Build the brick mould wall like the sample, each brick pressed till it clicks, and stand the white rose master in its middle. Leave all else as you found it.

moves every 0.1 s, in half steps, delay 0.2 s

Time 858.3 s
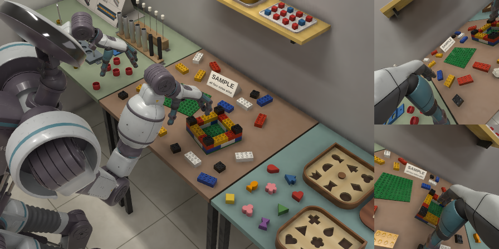C543 R504789574500600500589501547119t521486652i530630654m506630655e433827522 L432789648500600500412500453119t521514652i530370654m506370654e313794633

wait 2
L502500499
L504502499
L510502500499500498500
L513504500496500498500e511508501
L516504498496500498500e517510502
L519506498496500498500e517510502
L523506497495500496500e519508505
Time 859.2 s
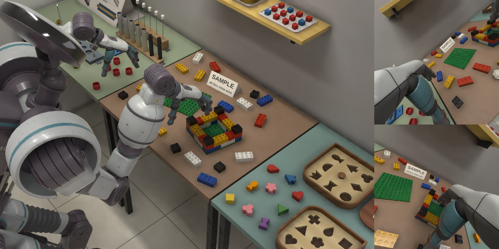C543 R504789574500600500588501547119t521486652i530630654m506630655e433827522 L435790647501600498412500453119t521514652i530370654m506370654e315795633

L526506498495500496500e522510506
L530506497495502496500e525512506
L535508496492502496500e528512506
L538510494492500496500e530512507
L541508494492500496500e535512509
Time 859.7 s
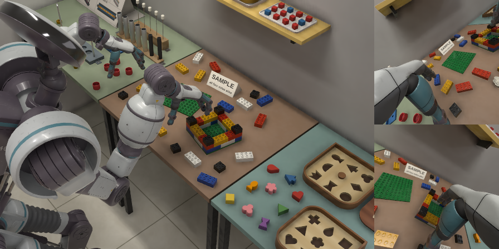C543 R504789574500600500588501547119t521486652i530630654m506630655e433827522 L442792646503600493411500454119t521514652i530370654m506370654e321798635

L545506493492502496500e539512511
L548508491491502495500e540512510
L551508488491502495500e542512508
L554508489492502496500e545512509
L557506486492502496500e549510511
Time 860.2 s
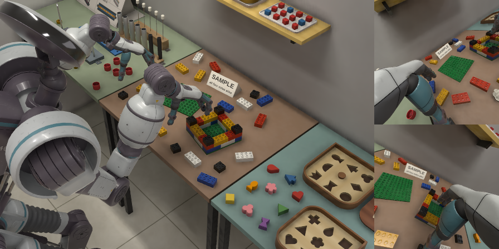C543 R504789574500600500588501547119t521486652i530630654m506630655e433827522 L454794644506599485411499455119t521514652i530370654m506370654e332801638

L561506484491502495500e550508512
L562504483491502495500e551506514
L564502481492504496500e554504514
L567502479493504498500e557500515
L569502478493504498500e558498513
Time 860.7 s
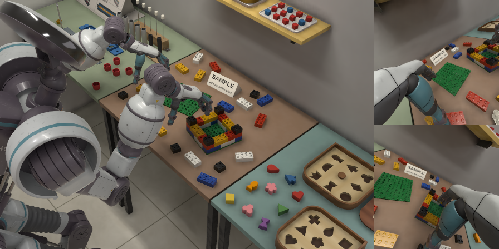C543 R504789574500600499588501547119t521486652i530630654m506630655e433827522 L468795640509597477410498457119t521514652i530370654m506370654e343802641

L570502476493502498500e558498513
L571500474493502498500e559494515
L571500474495504496500e559490515
L569498472496504498500e561486517
L568496470497504500500e562484515
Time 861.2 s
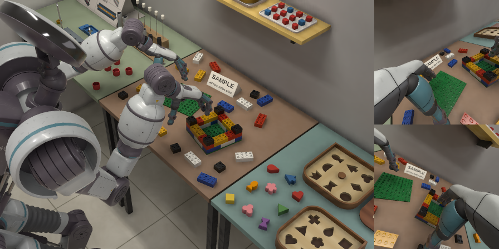C543 R504789574500600499589501547119t521486652i530630654m506630655e433827522 L489796632509595470408496461119t521514652i530370654m506370654e363800647

L569496472497504500500e562480515
L569496472e559476515
L566496472498502501500e559472515
L565494473e559468515
L563494474500502500500e557466515
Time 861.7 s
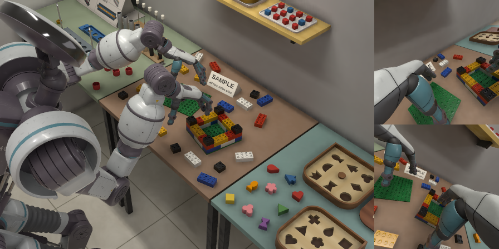C543 R504789574500600499589501547119t521486652i530630654m506630655e433827522 L505795625507594468407495464119t521514652i530370654m506370654e376795650

L559494475501502502500e557464515
L556494477504502502500e554460514
L555494480e553458513
L553492484506500501500e550456512
L550492487507500502500e549454511
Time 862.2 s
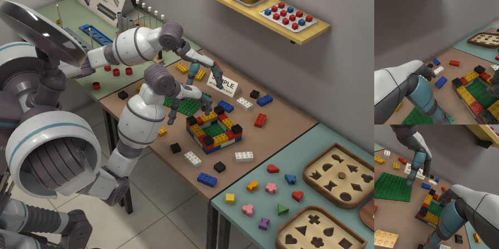C543 R504789574500600499589501547119t521486652i530630654m506630655e433827522 L523794618504595469406493467119t521514652i530370654m506370654e395783655

L547492489507498502500e546452510
L545492490506498501500e543452510
L542494496507498502500e540452510
L541492501508498501500e538450506
L538490504508498501500e535450506
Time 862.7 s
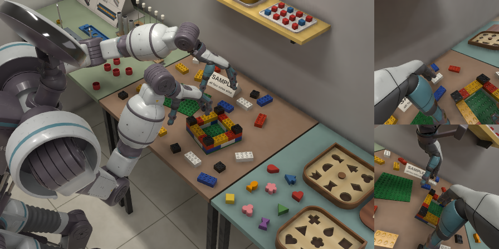C543 R504789574500600499589501547119t521486652i530630654m506630655e433827522 L536792614501597474406492466119t521514652i530370654m506370654e408771657

L535488506508496501500e532450506
L532492508508496501500e529452505
L530488510510496500500e530450502
L528490514510496500500e524454502
L525486516510496500500e520456503
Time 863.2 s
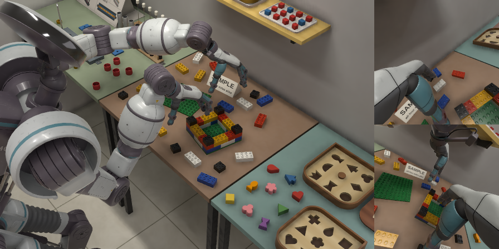C543 R504789574500600500588501547119t521486652i530630654m506630655e433827522 L546790616500598482408493463119t521514652i530370654m506370654e417757659

L522488519508496501500e520456503
L521488517508494501500e518458501
L519488518507494500500e516460501
L516488518507496500500e513464500
L515488519507496500500e508468501
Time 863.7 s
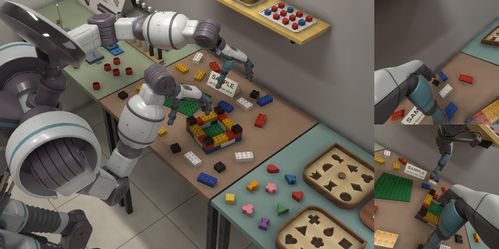C543 R504789574500600500588501547119t521486652i530630654m506630655e433827522 L552787621499600490409495458119t521514652i530370654m506370654e422746659

L513488517507496500500e510470500
L512488516507496500500e507474500
L511490514e507476500
L507492512504498499500e503480500
L506494511504498499500e503482500
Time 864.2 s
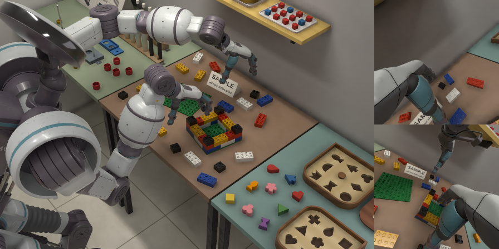C543 R504789574500600500588501547119t521486652i530630654m506630655e433827522 L556784626500600496411498455119t521514652i530370654m506370654e425738659

L505494509503498500500e504486499
L503496508503498500500e504490499
hold
hold
hold
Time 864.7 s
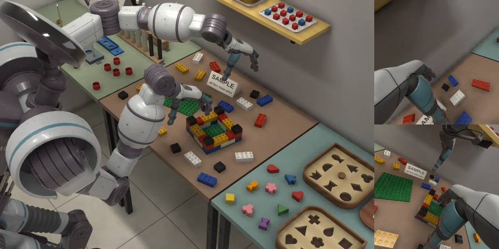C543 R504789574500600500588501547119t521486652i530630654m506630655e433827522 L558783628500600499412500453119t521514652i530370654m506370654e425735659

L507508500t500498501i500502501m500503500
L517518499498498501500t500494501i500506501m500506500
L535536496498494504500t500491501i500509501m500509500
L548550493498492504500t500490501i500510500m500511500
L563566490498492504500t500490500i500510500m500511500
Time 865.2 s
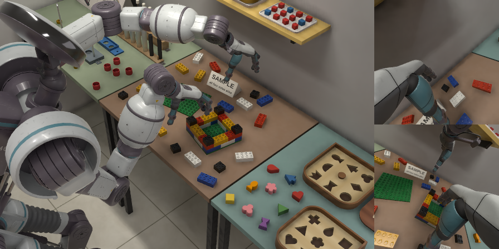C543 R504789574500600500588500547119t521486652i530630654m506630655e433827522 L561786628499600498413498451111t522508653i530377655m506376654e429737656

L571574491498490504500t500489500i500510500m500511500e569526449
L568572490498490504500t500489500i500510500m500511500e568520448
L557558492500492503500t500489500i500511500m500511500
L534544494500494500500t500489500i500511500m500511500
L518526497t500490500i500511500m500511500
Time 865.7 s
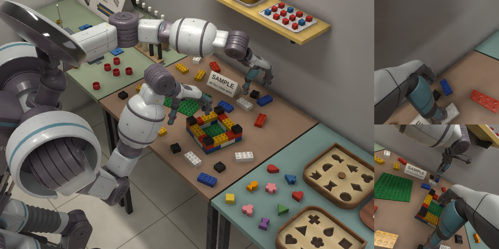C543 R504789574500600499589501547119t521486652i530630654m506630655e433827522 L577804625494600496417492445078t522491653i530393655m506393654e446743644

L506512501t500490500i500511500m500511500
Lt500491500i500511500m500511500
L500500500500500500500t500491500i500505500m500505500
Lt500498500i500504500m500504500
Lt500497500m500502500
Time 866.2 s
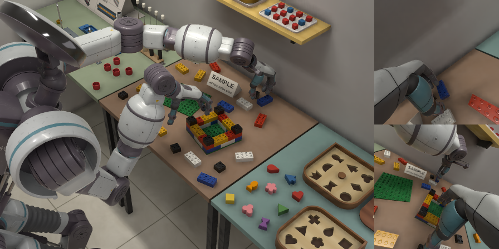C543 R504789574500600500588501547119t521486652i530630654m506630655e433827522 L580808625494600495418493444047t522477653i530409655m506409654e448745642

Lt500499500i500503500m500501500
L502506493t500499500i500501500m500501500
L504518482t500499500i500501500
L505524476t500498500i500499500
L502520486
L501512494
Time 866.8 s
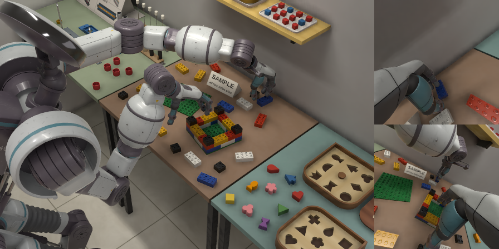C543 R504789574500600500588501547119t521486652i530630654m506630655e433827522 L580810623494600495418493444043t522474653i530412655m506411654e449747640

L501506494
L504504489
L507504482500500500500
L506498485
L503490490
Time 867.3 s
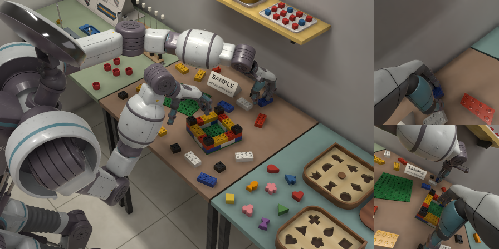C543 R504789574500600500588501547119t521486652i530630654m506630655e433827522 L581812620495600496418493444041t522473653i530411655m506411654e450748639

L500486497
L500490500
hold
L500500500
hold
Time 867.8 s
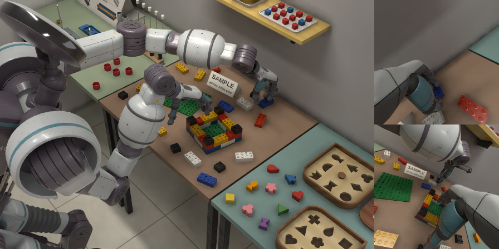C543 R504789574500600500588501547119t521486652i530630654m506630655e433827522 L581810618495600496418493444042t522473653i530411655m506411654e451747639

L500498500500502500500
L501494502500504500500
L501492502500510500500
L502494503500520500500e493490508
L502496503502528499500
L502496506502534499500
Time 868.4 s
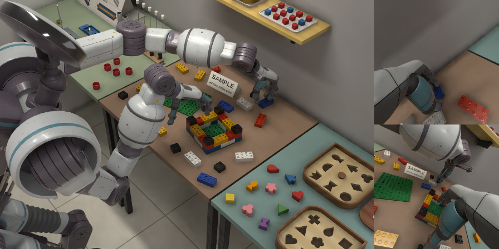C543 R504789574500600500588501547119t521486652i530630654m506630655e433827522 L582809619494600496416493447042t522473653i530411655m506411654e450747639

L504500505500536500500
L505500506500538500500
L505500504502540499500
L504500505500540497500
L504498505499538498500e497502502
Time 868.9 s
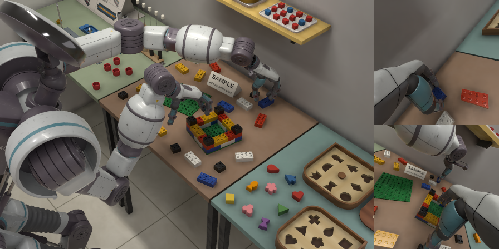C543 R504789574500600500588501547119t521486652i530630654m506630655e433827522 L583808620494600500403494479042t522473653i530411655m506411654e448746642

L505498506500538500500
L506498505502540499500
L505500504502540499500
L504500505500540500500
L504498505500538500500
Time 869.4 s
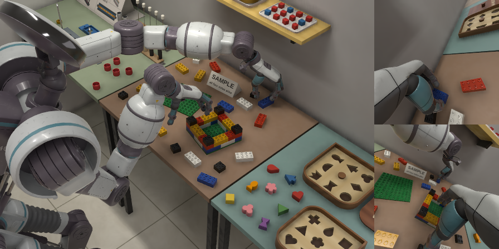C543 R504789574500600500588501547119t521486652i530630654m506630655e433827522 L584808621495600502401495511042t522473653i530411655m506411654e448747641

L504500505502538499500
L504500505502540499500e524498479
L504500505501540502500
L504496505503540500500
L504500502502540499500
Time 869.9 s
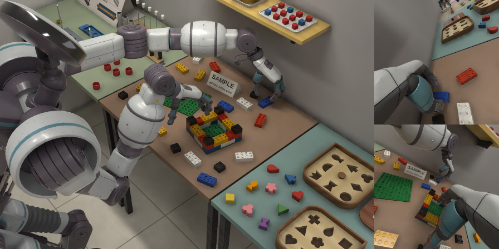C543 R504789574500600500588501547119t521486652i530630654m506630655e433827522 L585808623497600505413495550042t522473653i530411655m506411654e454749635

L504500505502538499500
L504502505501534502500
L504502502501530502500
L504504502503524500500
L502504503503514500500
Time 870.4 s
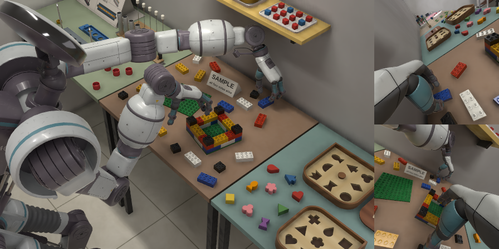C543 R504789574500600500588501547119t521486652i530630654m506630655e433827522 L586808624499600506435495576042t522473653i530411655m506411654e463747625

L500504503500506500500
L498504501500502500500
hold
hold
hold
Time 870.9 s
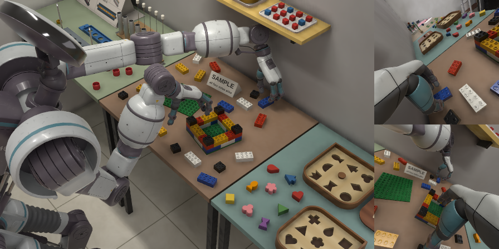C543 R504789574500600500588501547119t521486652i530630654m506630655e433827522 L586809624500600507443495582042t522473653i530411655m506411654e466747621

L500510497500498503500
L502522496498494504500
L502530496
L500530500t500498500i500502500m500502500
L500524500t500494500i500506500m500505500
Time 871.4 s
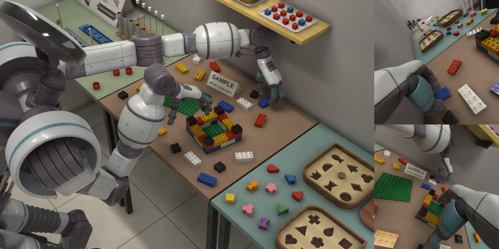C543 R504789574500600500588501547119t521486652i530630654m506630655e433827522 L586813624498600506441494580042t522473653i530411655m506411654e467748619

L500518500t500491500i500509500m500508500
Lt500489500i500511500m500510500
Lt500490500i500506500m500510500
Lt500495498i500504498m500501499
Lt501484494i500509496m500503497
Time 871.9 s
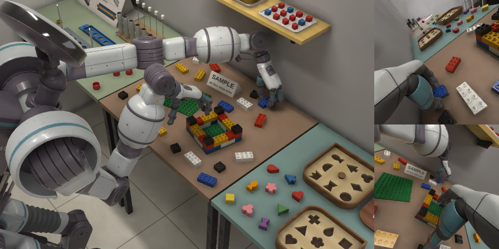C543 R504789574500600500588501547119t521486652i530630654m506630655e433827522 L586816623498600506441494580028t522467654i530419656m506419656e468749618

Lt502474491i500516494m500506496
Lt503472491i500517495m500508497
L500498500i500518495m500509497
L497490500
L494478499
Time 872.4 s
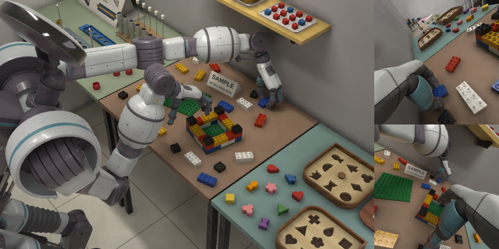C543 R504789574500600500588501547119t521486652i530630654m506630655e433827522 L586817624498600506441494580026t522465653i530419654m506418654e468749618

L476464498500496500500i499518494e458498560
L455456494500494500500e430502589
L431462492497492500500e408510601
L415472487497492500500e400514597
L403480486498490501500e391512591
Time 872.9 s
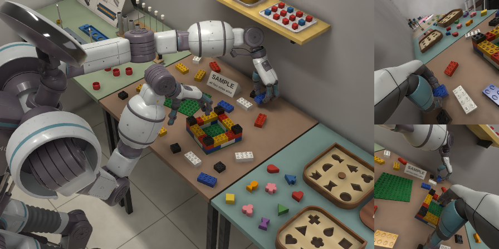C543 R504789574499600500588501547119t521486652i530630654m506630655e433827522 L578808622498600506438494578026t522465653i530419655m505418654e454750635

L394480483497488500500e386510585
L388480482496486501500e384504576
L387482484497486502500e389498565
L387482484498488501500e393494557
L387482484498488501500e392492550
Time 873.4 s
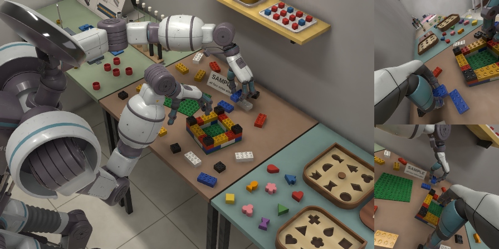C543 R504789574499600500588501547119t521486652i530630654m506630655e433827522 L553803619498600506430494571026t522465653i530419655m505418654e430751653

L387482484497486502500e394490543
L387482484497486502500e397486536
L388492482497488502500e399488530
L394508483498488501500e401494523
L415536487498490501500e418504515
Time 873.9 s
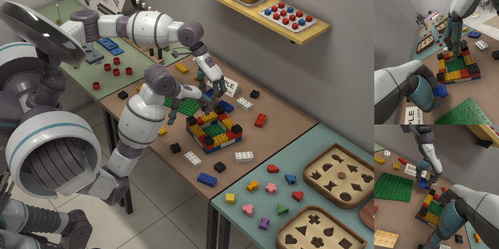C543 R504789574499600500588501547119t521486652i530630654m506630655e433827522 L520798614497600506421494561026t522465653i530419655m505418654e397748667

L455560494e455516504
L487568500e483522498
L501552502
L501530502
hold
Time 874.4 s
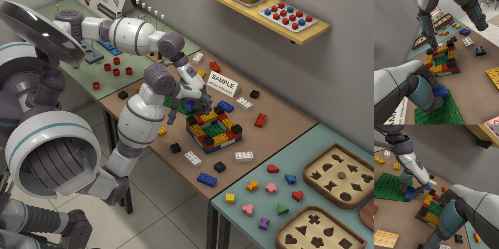C543 R504789574500600500588501547119t521486652i530630654m506630655e433827522 L508810613497600505419495558026t522465653i530419655m505418654e385751669

hold
hold
hold
L498504501498498497500
L497506502495498496500
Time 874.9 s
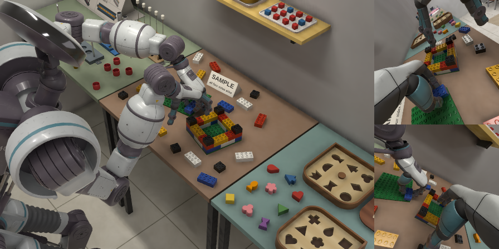C543 R504789574500600500588501547119t521486652i530630654m506630655e433827522 L508812613497600505419494558026t522465653i530419655m505418654e385752669

L497506502
L500504500499500498500
L502504499
L503502500
L500502503
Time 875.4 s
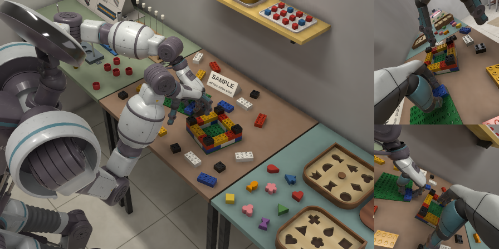C543 R504789574500600500588501547119t521486652i530630654m506630655e433827522 L508814613499600503418497557026t522465653i530419654m505419654e383753669

L497502502
L499502498
L502502496
L502502499
L502504503
L500510503
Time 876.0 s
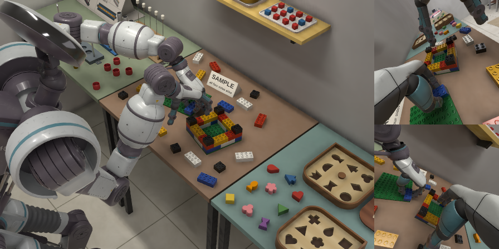C543 R504789574500600500588501547119t521486652i530630654m506630655e433827522 L508814613499600503418498557026t522465653i530419654m505419654e383753669

L500518500
L500526500
L498534501
L498534501
hold
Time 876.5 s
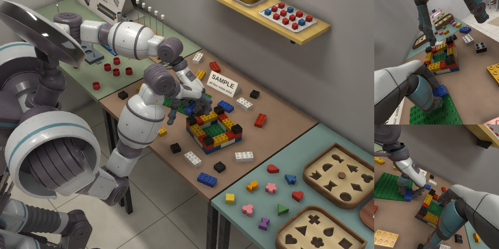C543 R504789574500600500588500547119t521486652i530630654m506630655e433827522 L508814613499600503418498557026t522465653i530420654m505419654e383754668

hold
R515500493502500499500e519506488 L498518501t501486497i500509498m500504499
R528498481502502496500e539512472 L498508501t500499500i500500501m500500501
R550494459504502492500e570518446 L500504500t500501500i500499500m500499500
R565488443506502488500e599522416 L500504500t500501500
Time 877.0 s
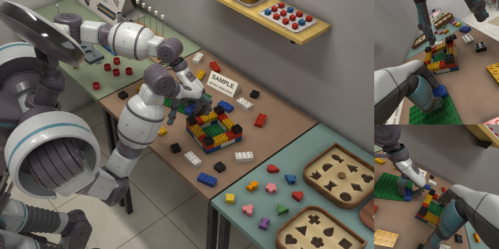C543 R505789573501600500589499546119t521486652i530630654m506630655e437828519 L508815613499600503418498557026t522466653i530419654m505419654e383754668

R575484427507504487500e616520388 L500502500i500500499m500499499
R578484418509504485500e618512371 L500498500t500501500i500499500m500499500
R575484414509504485500e611506359 L500490500t500505500i500495500m500495500
R573486414507504487500e602496351 L497478502t500506500i500493500m500494501
R570484411506504488500e592484341 L485462517500506500500i500495500m500496500
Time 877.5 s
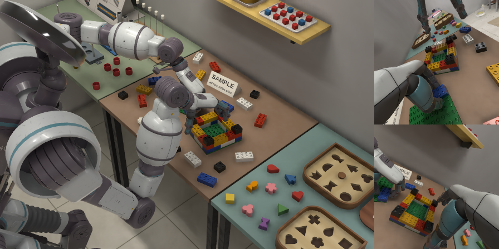C543 R522786558511599505589488544119t521486652i530630654m506630655e460832497 L508814613499600503418498557031t521468653i530417654m505417654e383754669

R567486406506504488500e575478339 L471458535499514498500t500502500
R561488405505502491500e540484366 L451468558497524500500
R558490405505502491500e509496400 L436486577496534501500
R554488403505504491500e491500419 L428498590494538499500
R550490401504504492500 L425504593494538499500t500499500m501499501
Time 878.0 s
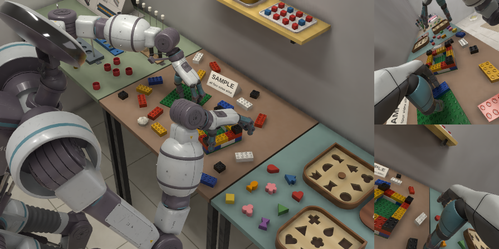C543 R542782531523597510588475540119t521486652i530630654m506630655e481828453 L501806622500600502426499568042t521473653i530411654m505412654e373748670

R548488398502504493500 L425504593497538500500
R544492393502504493500 L425506590497538500500e460486500
R540492391501504492500 L428504590496538501500e470486500
R536492392501504494500 L429504588496538501500e480490500
R533490392501504494500 L437506579498534501500
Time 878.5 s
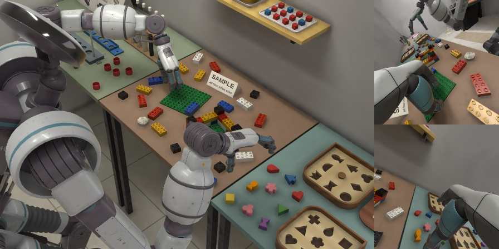C543 R556779504530595513587467536119t521486652i530630654m506630655e477828433 L481807646502600498454503589041t521473653i530411654m506411655e360745670

R529492390 L449506565498526501500
R525492388500502497500 L466510541500518503500
R520492389e471492449 L481512522500510503500
R516494392499502498500e472494456 L493510508
R511496403
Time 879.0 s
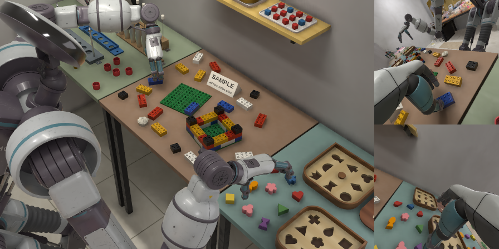C543 R563777478533593514587464534119t521486652i530630654m506630655e471827419 L469808661502600494476506597041t521473653i530411654m506411655e357745670

R507498427
R505498454500502500500
R503500480
R501500494
hold
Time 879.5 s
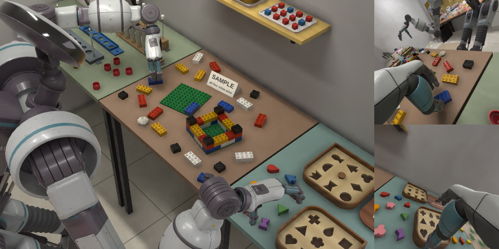C543 R566775456534593514587463534119t521486652i530630654m506630655e465825410 L468809662501600494477506597041t521473653i530411654m506411655e358745670

hold
L501504504500502500500
L503508508
L504514505
L502516503
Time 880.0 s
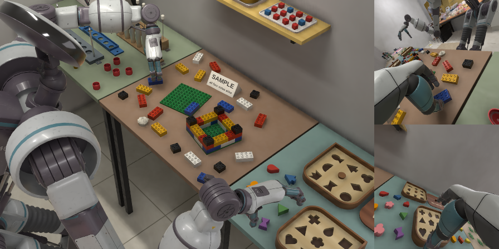C543 R566775455534593513587463533119t521486652i530630654m506630655e465825409 L468810663501600494478506597041t521473653i530411654m506411655e358745670

L501520502
L500524500t500498500i500501500m500502500
L499524498t500495500i500505500m500506500
L500516500t500492500i500508500m500509500
L500508500t500490500i500510500m500511500
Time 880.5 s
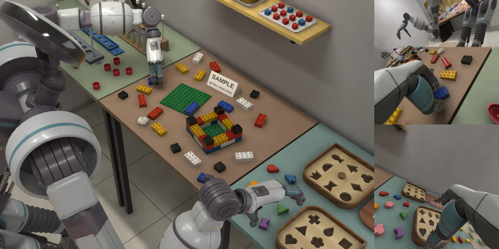C543 R566775455534593513587463533119t521486652i530630654m506630655e465825409 L468815664501600494478506597040t522472653i530412654m506412655e359747670

L500502500t500490500i500510500m500506499
L500500500t500496499i500502499m500502499
Lt501486495i500508497m500505497
Lt502475491i500514494m500508496
Lt503472491i500516495m500509496
